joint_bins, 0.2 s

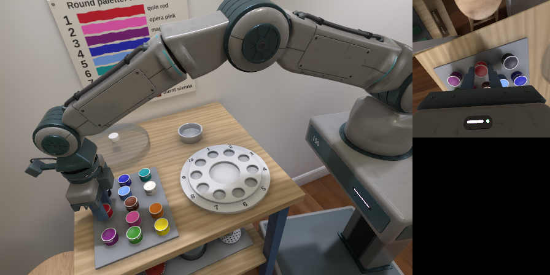R joints -6 63 -5 55 6 62 1, 742 45 855, 0 0 -100, 0 -100 0, 29. Torso joints 517. Base. Camera 531 412 1317, -8 -78 -63, -99 15 -6

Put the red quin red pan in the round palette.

129 118 128 135 127 131 127 61 128 128 128 128
